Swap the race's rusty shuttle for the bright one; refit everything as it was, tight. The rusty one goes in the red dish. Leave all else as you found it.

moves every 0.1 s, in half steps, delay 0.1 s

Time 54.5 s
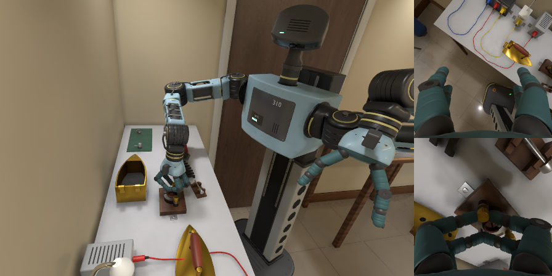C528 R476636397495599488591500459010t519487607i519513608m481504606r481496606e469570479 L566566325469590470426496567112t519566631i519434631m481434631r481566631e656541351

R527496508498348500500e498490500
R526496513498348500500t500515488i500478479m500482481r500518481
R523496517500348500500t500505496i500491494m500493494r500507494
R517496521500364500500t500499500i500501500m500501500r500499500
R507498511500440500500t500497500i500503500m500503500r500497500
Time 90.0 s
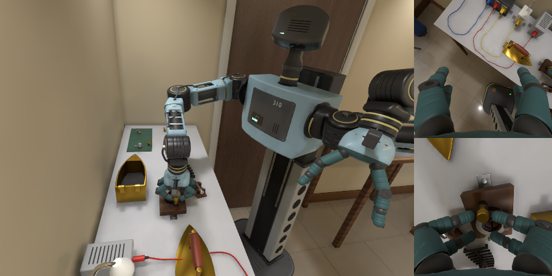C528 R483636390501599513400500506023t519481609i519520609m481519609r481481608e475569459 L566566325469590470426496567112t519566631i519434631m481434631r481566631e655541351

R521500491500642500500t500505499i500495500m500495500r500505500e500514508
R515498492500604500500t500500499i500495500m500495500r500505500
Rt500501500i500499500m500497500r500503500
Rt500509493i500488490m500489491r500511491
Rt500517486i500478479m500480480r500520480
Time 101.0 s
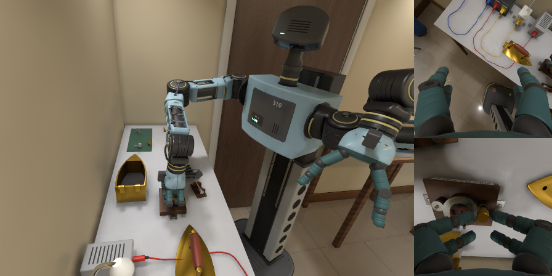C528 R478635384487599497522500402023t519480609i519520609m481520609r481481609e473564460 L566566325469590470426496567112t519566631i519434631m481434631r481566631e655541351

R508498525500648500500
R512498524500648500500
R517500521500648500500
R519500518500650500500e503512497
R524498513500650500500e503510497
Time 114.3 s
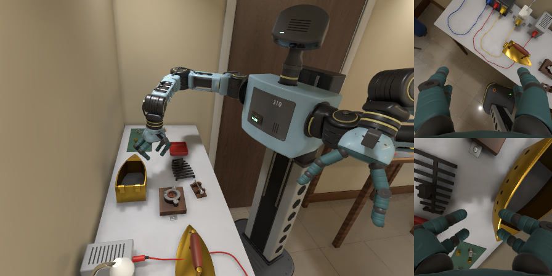C528 R454622428494600501423496436046t519469615i519531615m481531615r481469615e470559505 L566566325469590470426497567112t519566631i519434631m481434631r481566631e655541351

R588502375497550495500e491506381
R588510377495550495500e500512377
R587520379495550495500e509516379
R576536394495542495500
R561550418497534495500
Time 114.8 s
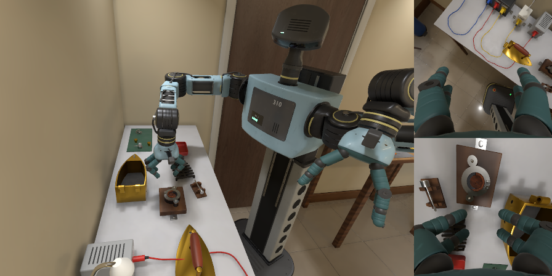C528 R472624403498600501406498466046t519469615i519531615m481531615r481469615e468560481 L566566325469590470426497567112t519566631i519434631m481434631r481566631e655541351

R541556445497522497500
R522554470
R509546488
R503536497498502500500
R500528502
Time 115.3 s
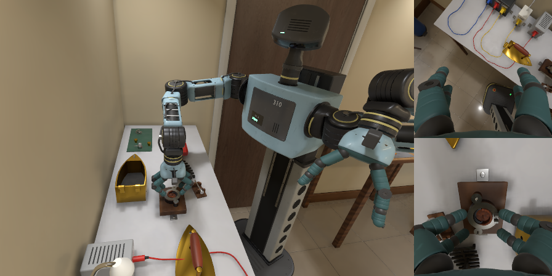C528 R478634393500600501402500478046t519469615i519531615m481531615r481469615e471566469 L566566325469590470426496567112t519566631i519434631m481434631r481566631e655541351

R500520502
R500512502
R501508504
hold
hold
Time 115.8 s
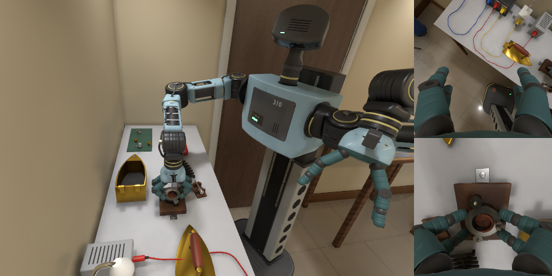C528 R478638393500600500402500479046t519469615i519531615m481531615r481469615e471568468 L566566325469590470426496567112t519566631i519434631m481434631r481566631e656541351

hold
R500500502
R500500500t500505496i500495496m500495496r500505496
Rt500509494i500491494m500491494r500510494
Rt500501499i500499500m500491495
R500500502498500500500t500501501i500497500m500496500r500504500
Rt500503499i500495498m500495498r500505498
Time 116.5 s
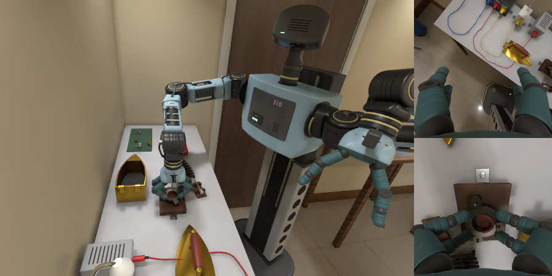C528 R478638393500600500402500479036t519474611i519526611m481526611r481474611e471568468 L566566325469590470426496567112t519566631i519434631m481434631r481566631e656541351

Rt500505497i500493496m500494497r500506497
Ri500493496m500493496r500507496
Rm500492496r500508496
R500500502t500505497i500492496
Ri500491496m500491496r500509496
hold
Rt500507497i500490495m500489495r500511495
Ri500489494
R500498502t500508496i500488494m500488494r500512494
R500494502
R500490502i500487493m500486493r500514493
R500484502t500509495i500486492
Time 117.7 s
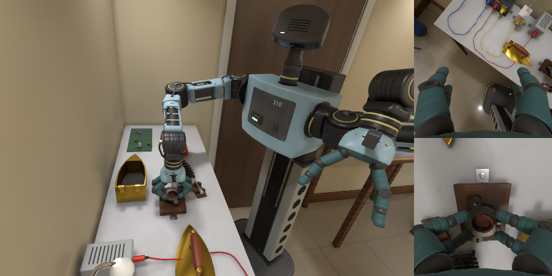C528 R478638393500600500402500479035t519474611i519526611m481526611r481474611e471568468 L566566325469590470426496567112t519566631i519434631m481434631r481566631e655541351

R501480504i500485492m500485492r500515492
R501478504
R501476504t500510495i500484491m500484491r500517491
R499474502t500511494i500483490m500483490
R497470507m500482490r500518490
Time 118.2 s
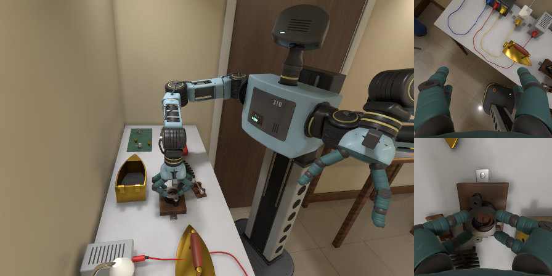C528 R478634393500600500402500479035t519474611i519526611m481526611r481474611e471567469 L566566325469590470426496567112t519566631i519434631m481434631r481566631e656541351

R493468516t500512494i500482489m500482489r500519489e493480516
R484468537e489480533
R472470564t500513493i500480488m500480488r500520488e485480559
R454474595e483480594
R443482624i500479487m500479487r500521487
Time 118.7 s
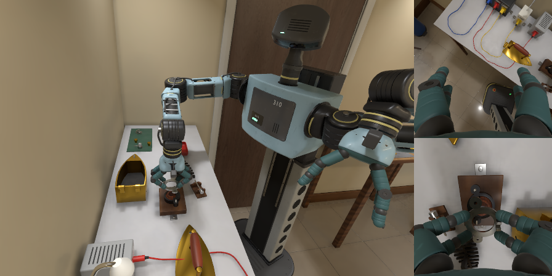C528 R476628398499600499402499479035t519474611i519526611m481526611r481474611e469563474 L566566325469590470426496567112t519566631i519434631m481434631r481566631e656541351

R433488643t500514492i500479486m500479486r500522486
R429494654
R428498657t500515491i500478485m500477485r500523485
R428500658i500477484m500477484r500523484
R428500658e544490634
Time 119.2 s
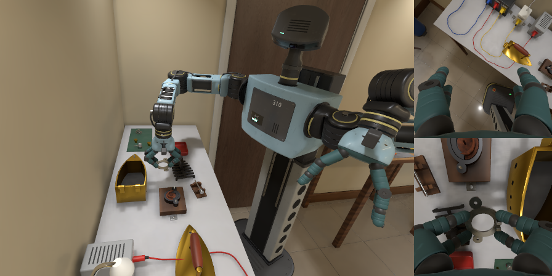C528 R464626424499600499402499479035t519474611i519526611m481526611r481474611e469561501 L566566325469590470426496567112t519566631i519434631m481434631r481566631e655541351

R426500659t500516490i500476483m500476483r500524483e551490624
R426500659e557490612
R426500659t500517490i500475482m500475482r500525482e561492601
R426500659t500517489i500475481m500474481r500526481
R426500659i500474480m500474480
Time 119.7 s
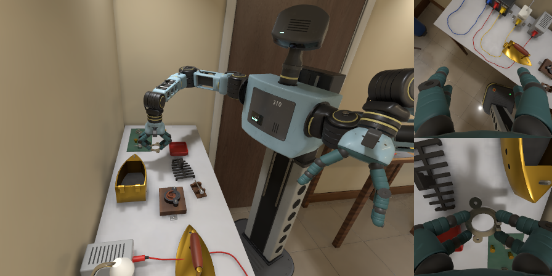C528 R449626455500600499402500479035t519474611i519526611m481526611r481474611e479560526 L566566325469590470426496567112t519566631i519434631m481434631r481566631e655541351

R426502659t500518489r500527480
R428504657t500518488i500473479m500473479r500527479
R428512657
R429528654t500519487i500472477m500472477r500528477
R438548638
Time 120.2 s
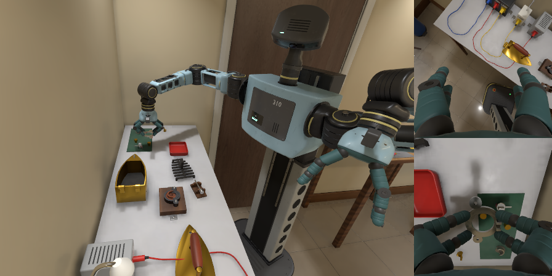C528 R435627486500600499402500479035t518474611i519526611m481526611r481474611e490559538 L566566325469590470426496567112t519566631i519434631m481434631r481566631e655541351

R450566610
R466574576t500520486i500471475m500471475r500529475
R481570543
R490558521t500521486i500471474m500470474
R498544509t500521485i500470473m500470473r500530473
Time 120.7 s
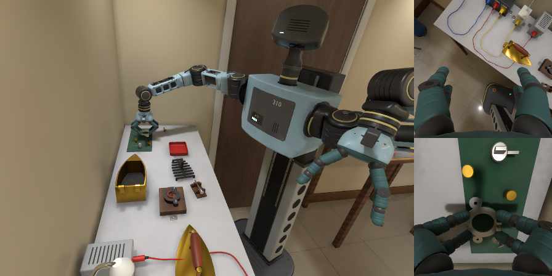C528 R425639507501600499402500479035t518474611i519526611m481526611r481474611e491560539 L566566325469590470426497567112t519566631i519434631m481434631r481566631e655541351

R500532502
R502524501t500522484i500470471m500470471r500531472
R502518500
R502512500i500469470m500469470r500531470
hold
